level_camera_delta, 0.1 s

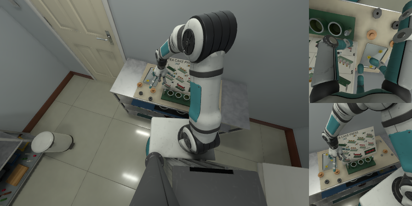R 49 711 529, 0 100 0, -48 0 88, 56, tips 0 -44 145, 113 -37 129, 19 26 134, -19 26 134, -112 -36 130. Base. Camera 919, 0 92 40, 100 0 0

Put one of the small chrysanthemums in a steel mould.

R475504513500489500489t500511490i500500500m497497498r503497499l500500500 B500500500
